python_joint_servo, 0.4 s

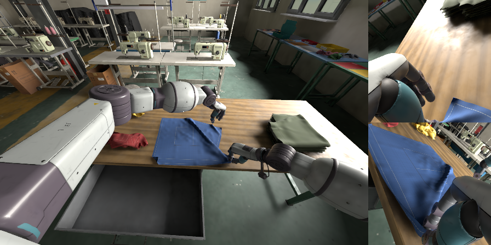R joints 26 71 -34 124 51 -35 9, 528 -273 829, 11 8 -99, 77 62 13, 0, tips 22 49 153, 31 62 155, 8 60 154. L joints 100 8 -100 69 76 -40 12, 802 -221 883, 1 2 -100, -57 82 1, 35, tips 22 -31 153, 30 -85 155, 6 -87 154. Torso joints 500. Base. Head 0 45. Camera 184 0 1471, 71 0 -71, 0 -100 0
right.servo_j([0.453, 1.238, -0.602, 2.167, 0.890, -0.607, 0.163])
right.gripper.move(0.000)
right.move_thumb(0.022, 0.049, 0.153)
right.move_index(0.031, 0.062, 0.155)
right.move_middle(0.008, 0.060, 0.154)
left.servo_j([1.748, 0.142, -1.746, 1.207, 1.326, -0.695, 0.210])
left.gripper.move(0.035)
left.move_thumb(0.022, -0.031, 0.153)
left.move_index(0.030, -0.085, 0.155)
left.move_middle(0.006, -0.087, 0.154)
torso.move(0.500)
base.move(0.000, 0.000, 0.000)
head.move(0.000, 0.786)

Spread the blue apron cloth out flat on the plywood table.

right.servo_j([0.452, 1.238, -0.601, 2.167, 0.888, -0.607, 0.166])
right.move_thumb(0.026, 0.086, 0.135)
right.move_index(0.028, 0.036, 0.142)
right.move_middle(0.008, 0.048, 0.147)
left.servo_j([1.705, 0.152, -1.757, 1.242, 1.368, -0.658, 0.067])
left.move_thumb(0.022, -0.030, 0.153)
left.move_index(0.030, -0.086, 0.155)
